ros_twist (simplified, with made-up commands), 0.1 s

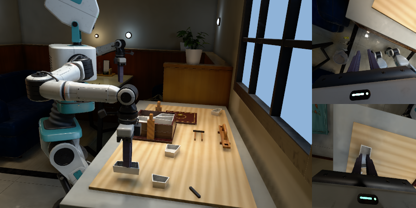R 117 -656 66, 0 0 -100, 51 86 0, 15. L 407 294 184, 1 0 -100, -5 -100 0, 28. Base. Camera -151 -1390 519, 43 86 -27, 90 -44 4

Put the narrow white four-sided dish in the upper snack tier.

right_twist: {linear: {x: 0.119, y: 0.184, z: 0.080}, angular: {x: -0.01, y: -0.01, z: 1.29}}
right_gripper: {position: 0.023}
left_twist: {linear: {x: 0.000, y: 0.000, z: 0.000}, angular: {x: 0.00, y: 0.00, z: 0.00}}
left_gripper: {position: 0.028}
cmd_vel: {linear: {x: 0.000, y: 0.000}, angular: {z: 0.00}}
